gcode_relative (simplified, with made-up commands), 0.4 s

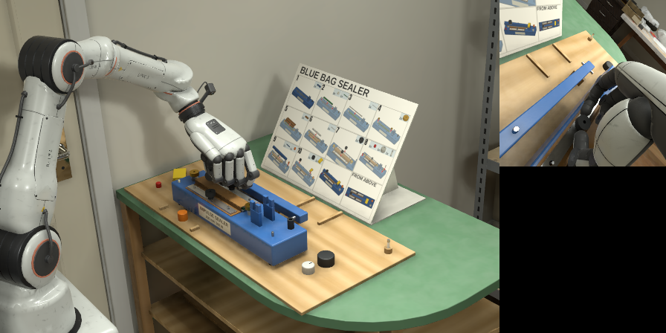R 610 100 80, 0 -1 -100, 26 -96 1, 14, tips 22 42 154, 28 91 156, 9 63 99, -14 58 88, -30 58 79. Base. Camera -321 -1293 960, 52 73 -44, 80 -60 -5

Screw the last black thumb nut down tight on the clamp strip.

G91 G1 X0.0 Y0.0 Z0.0 A0.0 B0.0 C0.0 S0.3
M100 (thumb) -8.8 9.6 0.1
M100 (index) 8.3 -9.4 -0.4
